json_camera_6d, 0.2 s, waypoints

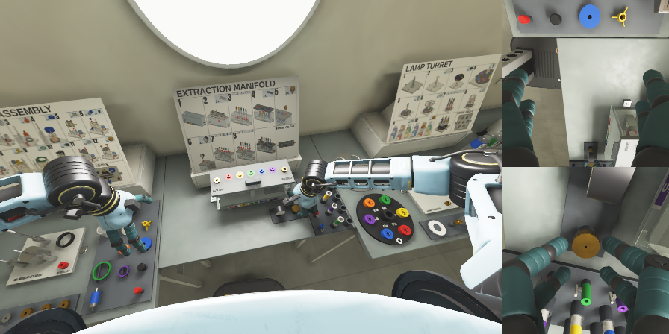R 185 149 719, 0 57 82, -44 -74 51, 33, tips 19 -25 132, 19 25 131, -19 24 131, -19 -25 131. L -297 150 502, 0 57 82, -19 -81 56, 112, tips 19 66 131, 19 -66 131, -19 -66 131, -19 66 131. Base. Head -5 55. Camera 717, 0 -57 -82
{"right": {"position": [0.185, 0.149, 0.719], "rotation": [-0.899, 0.358, -0.252, -0.438, -0.738, 0.513], "gripper": 0.033, "thumb": [0.019, -0.025, 0.132], "index": [0.019, 0.025, 0.131], "middle": [-0.019, 0.024, 0.131], "ring": [-0.019, -0.025, 0.131]}, "left": {"position": [-0.297, 0.150, 0.502], "rotation": [-0.982, 0.157, -0.103, -0.188, -0.808, 0.558], "gripper": 0.112, "thumb": [0.019, 0.066, 0.131], "index": [0.019, -0.066, 0.131], "middle": [-0.019, -0.066, 0.131], "ring": [-0.019, 0.066, 0.131]}, "base": [0.000, 0.000, 0.000], "head": [-0.089, 0.961]}

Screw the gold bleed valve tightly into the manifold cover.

{"right": {"position": [0.185, 0.148, 0.719], "rotation": [-0.899, 0.357, -0.253, -0.438, -0.739, 0.513], "gripper": 0.011, "thumb": [0.019, -0.014, 0.132], "index": [0.019, 0.014, 0.131], "middle": [-0.019, 0.018, 0.131], "ring": [-0.019, -0.014, 0.131]}, "left": {"position": [-0.297, 0.150, 0.502], "rotation": [-0.982, 0.156, -0.104, -0.188, -0.808, 0.558], "gripper": 0.112, "thumb": [0.019, 0.066, 0.132], "index": [0.019, -0.065, 0.132], "middle": [-0.019, -0.065, 0.132], "ring": [-0.019, 0.066, 0.131]}, "base": [0.000, 0.000, 0.000], "head": [-0.092, 0.960]}
